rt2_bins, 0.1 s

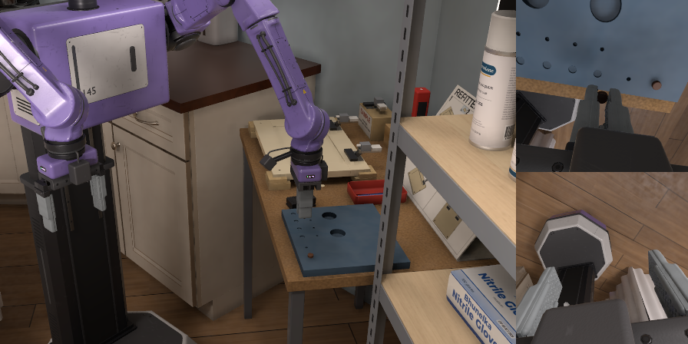R 340 -251 980, 0 0 -100, -1 -100 0, 94. L 529 198 871, 1 0 -100, 77 -64 1, 11. Base. Camera 1246 -756 1548, -60 67 -44, 74 67 1

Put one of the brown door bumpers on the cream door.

0 128 128 128 128 128 128 0 114 140 129 128 128 128 234 128 128 128
